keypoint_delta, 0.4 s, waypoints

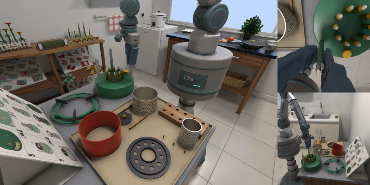R -38 279 689, 0 100 0, -49 0 87, 15. Base. Camera 454, 1 56 83, 100 -2 0

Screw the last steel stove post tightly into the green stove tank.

R499501499507500488492501514 B500500500
